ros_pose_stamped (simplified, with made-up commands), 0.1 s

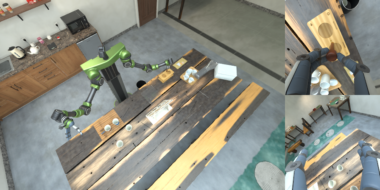R 578 -656 825, 84 -20 -51, -42 -83 -37, 126, tips 0 -75 146, 12 74 147, -12 74 147. L 278 833 258, 0 0 -100, -84 54 0, 17, tips 0 17 144, 12 -17 146, -12 -17 146. Base. Camera 1106 -255 1850, -39 25 -89, 63 77 -6
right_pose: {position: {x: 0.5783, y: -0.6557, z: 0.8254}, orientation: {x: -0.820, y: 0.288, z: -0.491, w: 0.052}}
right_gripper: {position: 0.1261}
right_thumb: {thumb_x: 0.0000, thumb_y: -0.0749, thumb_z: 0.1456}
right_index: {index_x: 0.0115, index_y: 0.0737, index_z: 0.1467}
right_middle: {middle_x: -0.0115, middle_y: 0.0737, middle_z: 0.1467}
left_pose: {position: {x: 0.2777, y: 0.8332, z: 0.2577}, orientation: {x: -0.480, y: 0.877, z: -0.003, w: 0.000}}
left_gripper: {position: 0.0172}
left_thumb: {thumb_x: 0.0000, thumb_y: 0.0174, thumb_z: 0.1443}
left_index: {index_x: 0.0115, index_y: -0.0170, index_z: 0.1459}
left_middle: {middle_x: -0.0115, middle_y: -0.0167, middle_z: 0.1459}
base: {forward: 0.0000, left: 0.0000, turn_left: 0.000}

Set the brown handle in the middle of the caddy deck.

right_pose: {position: {x: 0.5784, y: -0.6552, z: 0.8256}, orientation: {x: -0.820, y: 0.289, z: -0.491, w: 0.053}}
right_thumb: {thumb_x: 0.0000, thumb_y: -0.0748, thumb_z: 0.1456}
right_index: {index_x: 0.0115, index_y: 0.0736, index_z: 0.1468}
right_middle: {middle_x: -0.0115, middle_y: 0.0736, middle_z: 0.1468}
left_pose: {position: {x: 0.2827, y: 0.8306, z: 0.2509}, orientation: {x: -0.480, y: 0.878, z: -0.003, w: 0.000}}
left_gripper: {position: 0.0022}
left_thumb: {thumb_x: 0.0000, thumb_y: -0.0028, thumb_z: 0.1360}
left_index: {index_x: 0.0115, index_y: 0.0018, index_z: 0.1380}
left_middle: {middle_x: -0.0115, middle_y: 0.0022, middle_z: 0.1380}
base: {forward: 0.0000, left: 0.0002, turn_left: 0.000}
